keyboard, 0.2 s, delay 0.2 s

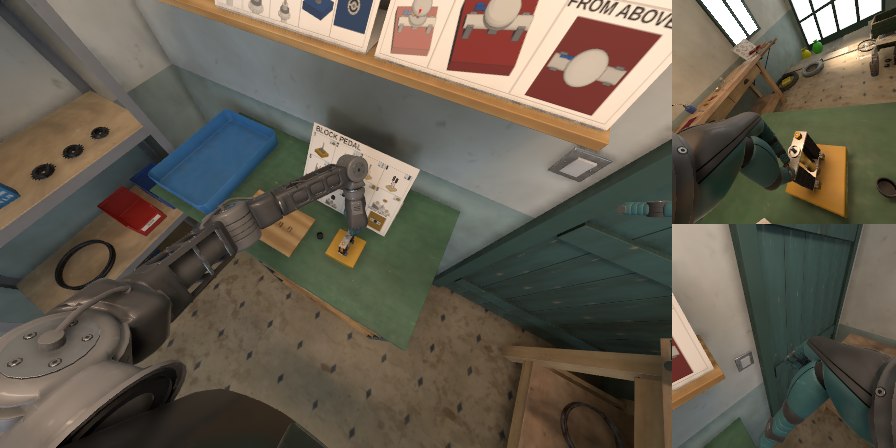R 415 233 134, 0 82 57, 100 0 -1, 96, tips 15 -12 123, 21 106 124, 4 106 125, -13 107 122. L 53 704 324, 0 100 0, -21 0 98, 1, tips 17 -35 124, 17 -58 125, 7 -44 63, -10 -42 56. Base. Head 31 64. Camera 845, 0 90 44, 100 0 0

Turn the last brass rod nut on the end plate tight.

L> d1 f1 q25 z2
